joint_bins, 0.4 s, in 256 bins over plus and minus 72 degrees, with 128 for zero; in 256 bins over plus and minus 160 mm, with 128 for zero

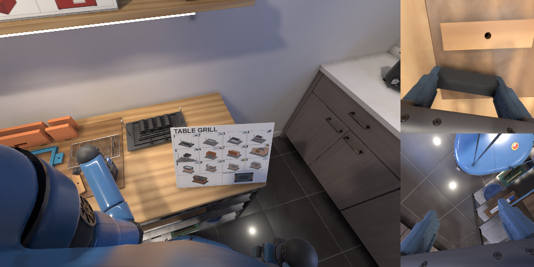R joints -1 -44 143 0 -99 1, 174 -214 930, 0 0 -100, 0 100 0, 94. L joints 49 1 104 -1 -105 -122, 312 488 889, -1 0 -100, 96 29 -1, 80. Torso joints 763. Base. Camera 101 17 1679, 57 14 -81, 24 -97 0

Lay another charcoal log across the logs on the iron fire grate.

128 128 128 128 128 128 255 128 131 138 128 115 129 200 128 128 128 128
